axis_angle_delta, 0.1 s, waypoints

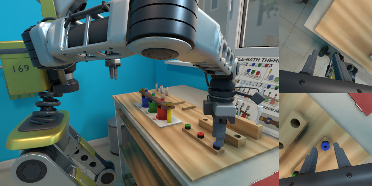R 477 -315 57, 0 0 -100, -50 -86 0, 38. L 270 410 152, 0 0 -100, 49 -87 0, 36. Base. Camera 144 -662 325, 26 93 -26, 96 -28 -5

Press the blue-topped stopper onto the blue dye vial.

right position: 0.0 0.1 0.1; rotation: -0.10 0.32 -0.94 0.7
left position: 0.1 0.0 0.0
base: 0.0 0.0 0.0
